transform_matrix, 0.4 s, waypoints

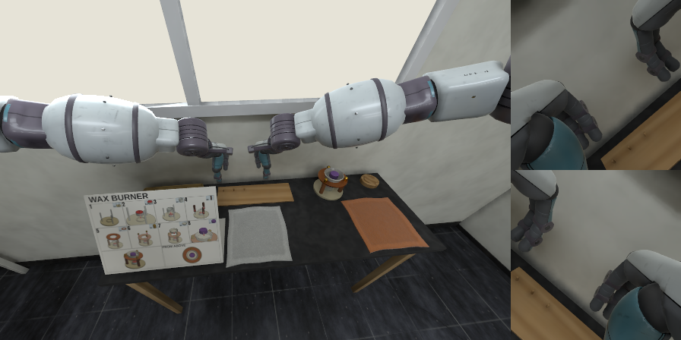R 678 -86 225, -3 0 -100, 98 18 -3, 50, tips 21 23 153, 30 93 155, 6 93 155. L 675 85 227, -2 1 -100, -98 18 2, 50, tips 21 -23 153, 30 -93 155, 6 -93 155. Base. Head -5 42. Camera 160 -9 692, 74 -6 -67, -9 -100 0
right matrix: -0.183 0.983 -0.030 0.678 0.983 0.183 -0.001 -0.086 0.004 -0.029 -1.000 0.225; gripper: 0.050; thumb: 0.021 0.023 0.153; index: 0.030 0.093 0.155; middle: 0.006 0.093 0.155
left matrix: -0.178 -0.984 -0.022 0.675 -0.984 0.178 0.005 0.085 -0.001 0.022 -1.000 0.227; gripper: 0.050; thumb: 0.021 -0.023 0.153; index: 0.030 -0.093 0.155; middle: 0.006 -0.093 0.155
base: 0.000 0.000 0.000
head: -0.087 0.733

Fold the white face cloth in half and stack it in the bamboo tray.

right matrix: -0.183 0.983 -0.030 0.678 0.983 0.183 -0.003 -0.084 0.002 -0.030 -1.000 0.225
left matrix: -0.178 -0.984 -0.022 0.675 -0.984 0.178 0.003 0.086 0.001 0.022 -1.000 0.226; index: 0.030 -0.092 0.155; middle: 0.006 -0.092 0.155
base: -0.002 -0.032 0.000
